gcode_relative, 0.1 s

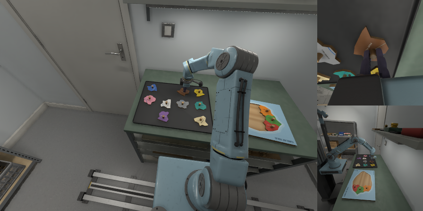R 641 85 27, 1 0 -100, 100 4 1, 13. Base. Camera 14 194 637, 61 8 -79, 13 -99 0

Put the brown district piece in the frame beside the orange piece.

G91 G1 X0.1 Y-0.5 Z5.0 A0.0 B0.0 C-0.3 S0.0
